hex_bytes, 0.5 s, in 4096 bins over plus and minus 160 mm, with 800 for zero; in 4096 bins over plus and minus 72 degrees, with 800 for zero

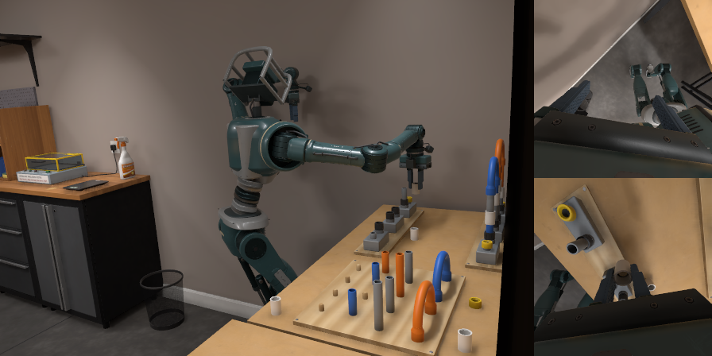R 549 435 1701, 1 100 -1, 71 -1 -70, 27. L 116 174 2140, 0 100 -1, 7 -1 -100, 110. Base. Camera 585, -2 21 98, 100 8 0

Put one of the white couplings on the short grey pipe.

9B65736FF7FD8017BBFDA800800800800800800000800800800
